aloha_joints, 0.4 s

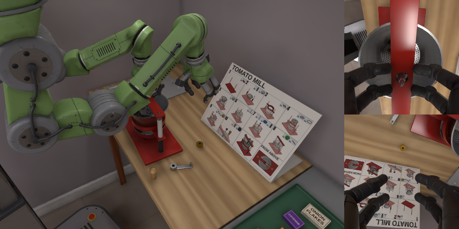R joints 16 -16 81 65 126 147 18, 524 -303 302, 31 0 -95, 0 100 0, 44, tips 19 -30 146, 18 30 146, -18 30 146, -18 -30 146. L joints -38 0 71 41 122 144 -39, 454 -94 216, 2 0 -100, 94 -34 2, 28, tips 18 23 130, 18 -21 130, -18 -21 130, -18 22 130. Torso joints 839. Base. Camera -45 -700 794, 55 52 -65, 68 -73 0
[-0.668, -0.001, 1.241, 0.718, 2.132, 2.521, -0.681, 0.22, 0.018, 0.023, 0.130, 0.018, -0.021, 0.130, -0.018, -0.021, 0.130, -0.018, 0.022, 0.130, 0.280, -0.287, 1.422, 1.128, 2.201, 2.562, 0.309, 0.35, 0.019, -0.030, 0.146, 0.018, 0.030, 0.146, -0.018, 0.030, 0.146, -0.018, -0.030, 0.146, 0.839, 0.000, 0.000, 0.000]

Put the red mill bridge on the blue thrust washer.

[-0.669, 0.000, 1.204, 0.741, 2.156, 2.490, -0.656, 0.11, 0.018, 0.014, 0.125, 0.018, -0.007, 0.122, -0.018, -0.006, 0.122, -0.018, 0.004, 0.120, 0.281, -0.287, 1.422, 1.129, 2.202, 2.562, 0.309, 0.35, 0.019, -0.030, 0.146, 0.018, 0.030, 0.146, -0.018, 0.030, 0.146, -0.018, -0.030, 0.146, 0.839, 0.000, 0.000, 0.000]
